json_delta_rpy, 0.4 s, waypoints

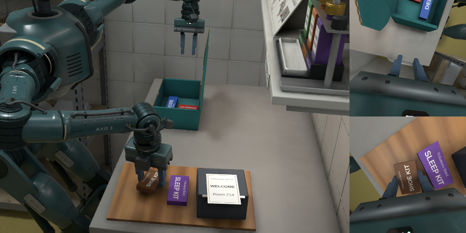R 412 -324 833, 4 20 -98, 97 -24 -1, 49. L 431 350 946, 0 -18 -98, -100 -1 0, 30. Base. Camera 586 -1295 1555, -11 87 -48, 99 13 2

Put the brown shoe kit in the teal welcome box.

{"right": {"position": {"x": -4.8, "y": 33.2, "z": 79.9}, "rotation": {"roll": 0.0, "pitch": -0.2, "yaw": -13.6}, "grip": 0.43}, "left": {"position": {"x": -0.5, "y": 0.2, "z": 0.3}}, "base": {"forward": 0.1, "left": 0.0, "turn_left": 0.0}}
